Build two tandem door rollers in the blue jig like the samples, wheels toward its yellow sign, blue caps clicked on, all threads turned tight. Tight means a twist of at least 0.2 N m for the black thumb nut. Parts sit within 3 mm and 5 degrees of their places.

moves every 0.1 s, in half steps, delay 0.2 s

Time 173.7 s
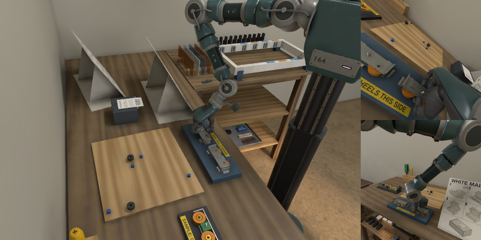C538 R526684464500600500407500464018t517524607i517568608m506545563r490543556l478541551e520574519

Rt499498500i499503500
Rt499497500i499503500
R502500498t499495500i499506500m500500501r500500501l500500501
Ri499506500m500499505r500500503l500499501
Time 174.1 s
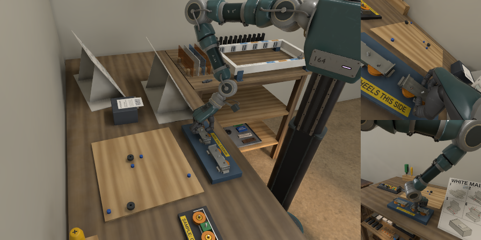C538 R526684464500600500407500464020t516522607i517570608m506545563r490543556l478541551e519574519

Ri500504499m500500506r500499504l500499504
Rt501500499m500500506r500498507l501497505
R502498500m500500506l501499506
R502488500m500499505r500500504
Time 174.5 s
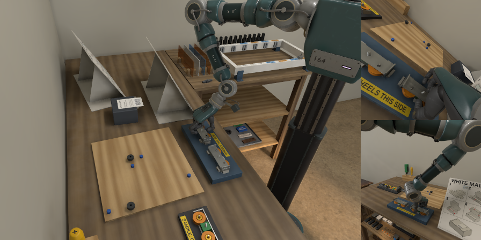C538 R526684464500600500407500464027t515518607i516576608m506545568r490542559l478540553e519574519

R502478500r500500502l500501503
R502464498m500499502r500500502l500500502
R502458498
R504460498
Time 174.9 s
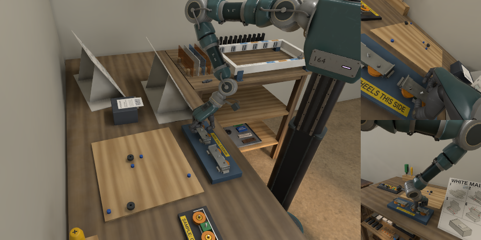C538 R525681464500600500407500464026t517518606i517576607m506544573r490541564l479540558e520571520

R504470500
R502484500
hold
R502498498
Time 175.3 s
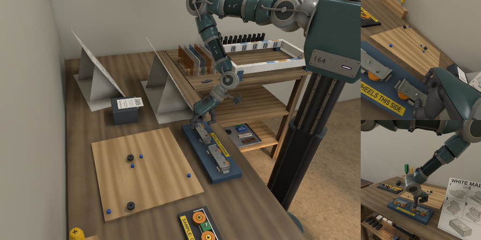C538 R526674464500600500407500464026t517518606i517576607m506543574r490541566l479539559e521566522

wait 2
Rt500499503i500503505m500500503
Rt503492512i501511514m499504520
Rt502482517i502523517m498521540
Rt497473514i506522512m499554546
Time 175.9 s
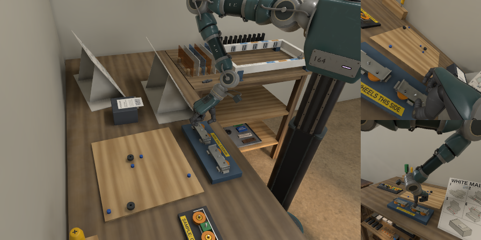C538 R526674464500600500407500464027t517518608i516577610m506543576r490541566l479539559e521565522

Rt498477506i506517503m501554531
Rt498487500i505508499m502542511
Rt499495499m501519500
hold
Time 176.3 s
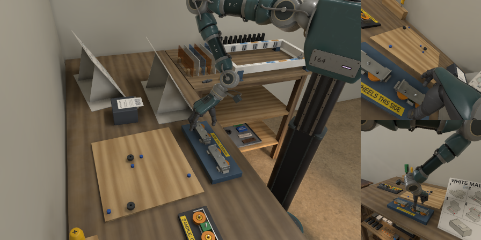C538 R526674464500600500407500464094t516490624i522604625m505594626r490541566l479539559e521565522

hold
R493492493500498500500t500502501i500497501m500497500
R479486488500496500500t500508501i500491501m500491500
R458486478500494500500t500511501i500489501m500488500
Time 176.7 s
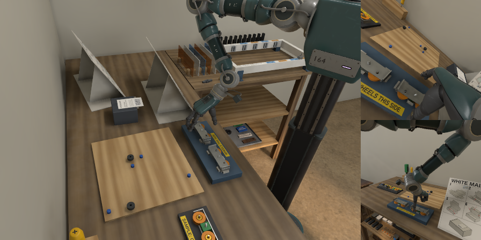C538 R525673464500600500407500464096t515488623i523606624m506605625r490541566l479539559e521565522

R441492469500492500500t500514501i500488500m500488500
R421496459500490500500i500489500m500488500
R406498451500486500500i500488500m500488500
R395500444500486500500t500503498i500488500m500488500
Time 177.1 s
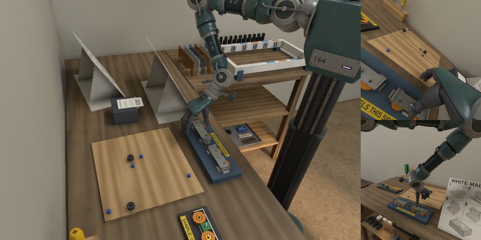C538 R516672459500600500408500460076t515501626i523592625m506592625r490541566l479539559e521562523

R389500442500486502500t500507499i500489500m500488500
R387498442498486502500t500510500i500488500m500488500
R389498444498486500500t500511500i500495500m500495500
R389498444500486500500t500511500i500495500m500495500e477534462
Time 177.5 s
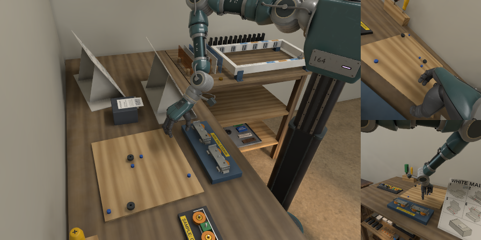C538 R494672448500600501413500451055t515508624i523578626m506577625r490541566l479539559e519566519

R389498444500486502500t500510500i500497500e474534453
R397500444500486502500t500502500i500496500m500496500e473532447
R410506454500486502500t499500500i500498500m501499500
R429514463500488502500t500501500
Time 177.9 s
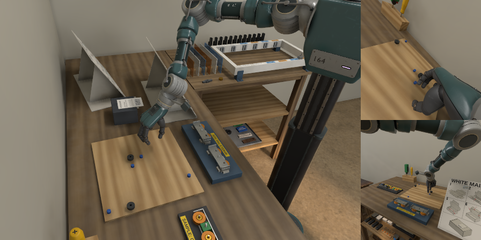C538 R467672435501600500419501442035t515521625i523571626m506570625r490541566l479539559e514573511

R446522475500490502500t500508499i500497499m500497499r500500499l500500499
R471526485500492502500t500503500i501500500m500501500r500500501l500500501
R489522493i500501500m500501500
R500514498500498500500r500500501l500500501
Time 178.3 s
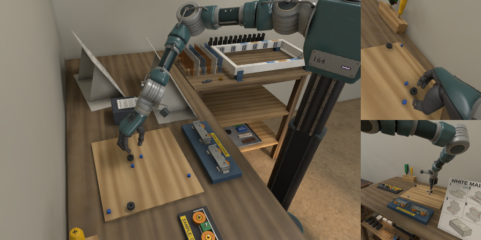C538 R455675429500600500423500436030t515524624i523569625m506569625r490541565l478539559e510578501

Ri500501500
hold
hold
hold
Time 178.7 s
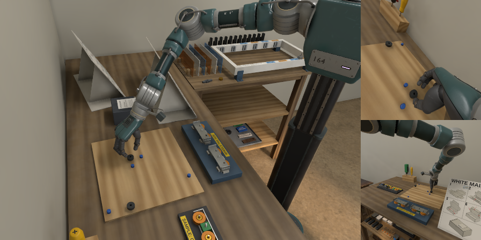C538 R454678429500600500424500435032t515523624i524570625m507570625r490541566l478539560e510580500

hold
R506498503
hold
R506498503
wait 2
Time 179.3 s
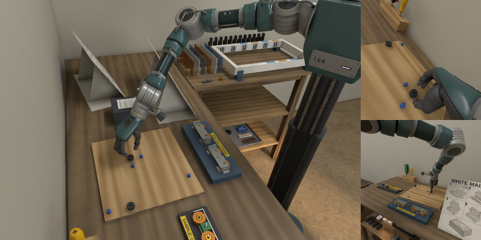C538 R455678429500600500424500435032t515523624i524570625m507570625r490541566l478539560e510579500

R504512498
R504526498
R504534500
R504530500
R504524500
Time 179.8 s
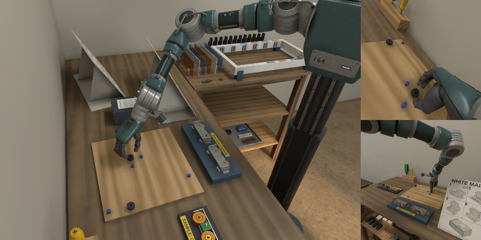C538 R454683429500600500424500435032t515523624i524570625m507571625r490541566l478539560e510582498

R504514500
R504506500
hold
hold
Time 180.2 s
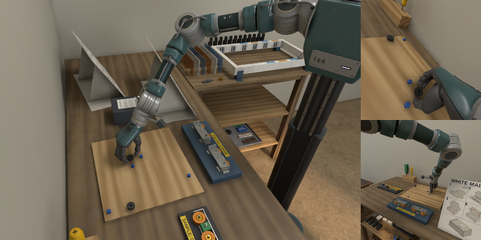C538 R454686429500600500424500435032t515523624i524570625m507571625r490541566l478539560e510584497

hold
Rt500506500i500495500m500495500
R504498498
Ri500495500
Rt500505500i500495500m500495500
Rt500504500i500495500m500495500
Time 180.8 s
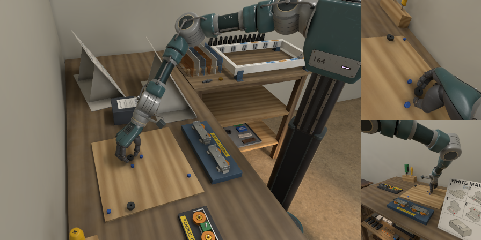C538 R454686429500600500424500435023t515528625i524566625m507566625r490541566l478539560e510584496

Rt500499500i500499500m500495500
Rt501505498i499499499m500499499r500500499l501500499
Rt501510497i499497499m500498498r500500497l501500498
Rm500499499l501500497
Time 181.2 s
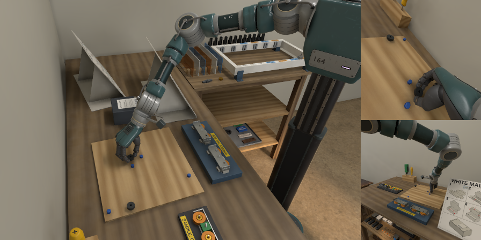C538 R454686429500600500424500435021t515527625i524564625m507563626r490541566l478539560e510584496

Ri500496499m499497499r500500497
R506490501i499495499r500500497l501500497
R506474501m500496498r500500497
R510458501500492500500r500500497l500500498
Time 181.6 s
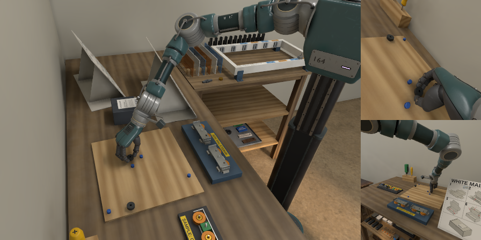C538 R454686429500600500424500435019t515530624i524564626m506565625r490541563l479539557e510584497

R522448498500478500500i499495498r500500497l500500498
R530454499500468500500l500500498e495454514
R532468499500464500500r500501497l500501498e493458505
R530480499500464500500t501509498l500501498
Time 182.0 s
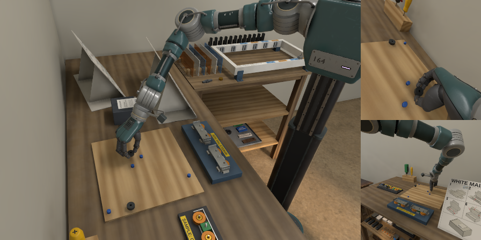C538 R457677429500600500433500426019t515530624i523564625m507564625r490540559l479539554e510577501

R530486499500464500500i500495499m500496499
R532486497500462500500t501510498r499501499l500501499
R536484497498456500500i499494499r499501499l500501499e514520523
R538484497498448500500m499495498e516530522
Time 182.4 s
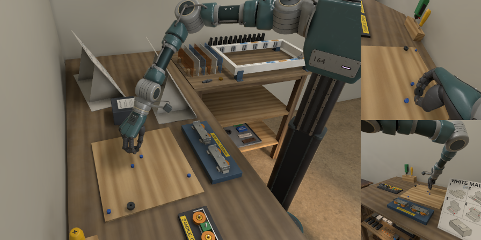C538 R461674429500600501451500413019t515530624i524564625m507564625r490541557l479540552e510573502

R540486498498444500500t501510497r500501499l500501499e513526515
R545486496498434500500i499494498e506524503
R553488495500418500500r500501499
R560488497500406500500
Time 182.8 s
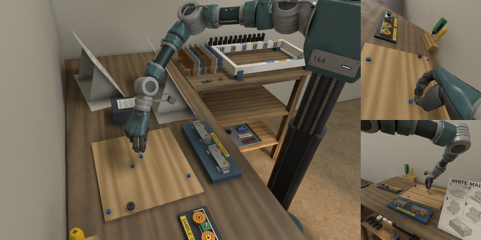C538 R468672429500600500484500401018t515530624i524564626m506564625r490542556l478542551e512578506

R564492498500402500500
R564494500498402500500
R564496500500400500500
R564496500500400500500e486518451
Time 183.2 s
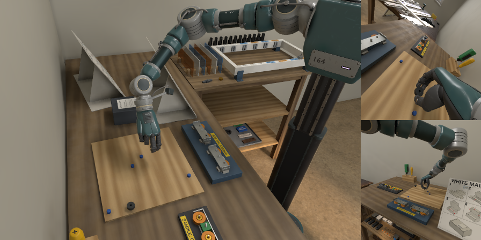C538 R480670428500600500547500412018t514530624i524563625m506564625r490543556l478542551e511582501

R564498498500402500500e487514449
R564500500500402500500
R564500500502402502500
R562500500502402502500
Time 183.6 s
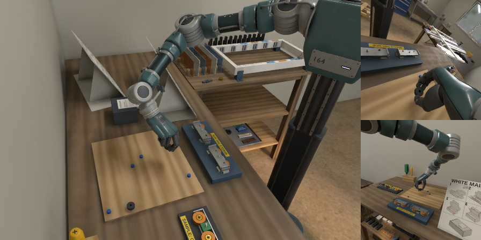C538 R493670427500600499593499462018t514530624i524563625m506564625r490543556l478542551e509585492

R562500500502402502500
R562500500502402500500e492504453
R564498500502402500500e490496453
R564498498500402500500e494502455
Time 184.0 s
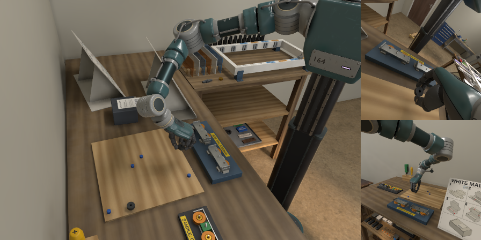C538 R505670427500600499595500530018t514530624i524563625m506564625r490543556l478542551e508588484

R564500500500402500500e498508460
R564500500500404500500e499508462
R562500500500404500500e500508460
R562500498500404500500e500506458
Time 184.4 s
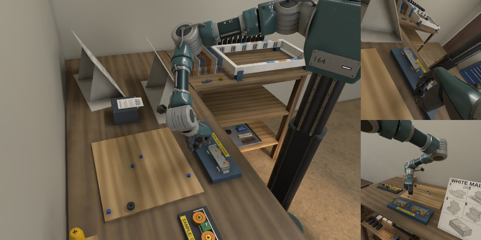C538 R518670427500600500553500585018t514530624i524563625m506564625r490543556l478542551e507588476

R564500498500404500500e493486443
R564500500500410500500e492472431
R560502499500420500500e495468427
R550506501502438500500e502482436
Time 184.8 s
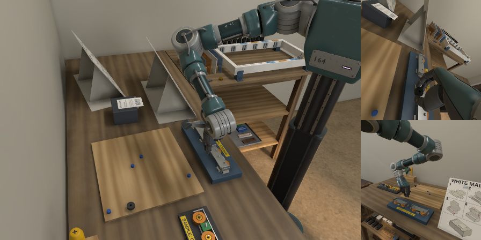C538 R531670427500600499487501599018t514530624i524563625m506564625r490543556l478542551e506586464

R534512501502458500500e504496458
R520514500500476500500
hold
hold
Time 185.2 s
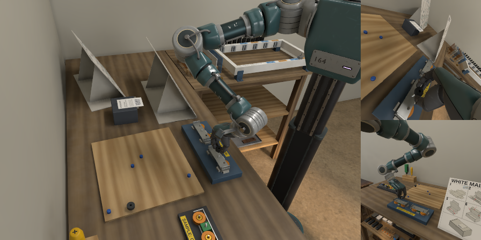C538 R540672426500600500448500586018t514530624i524563625m506564625r490543556l478542551e506585455

hold
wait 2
R500500502
hold
hold
